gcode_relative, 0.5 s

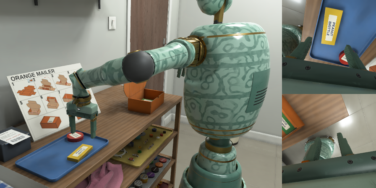R 434 -259 172, 16 1 -99, 3 -100 0, 40. L 290 567 90, 1 0 -100, 92 38 1, 81. Base. Camera -484 1047 535, 66 -68 -30, -71 -70 3

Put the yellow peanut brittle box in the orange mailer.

T2 G91 G1 X-5.9 Y15.3 Z-1.0 A0.1 B0.2 C2.2 S81.0
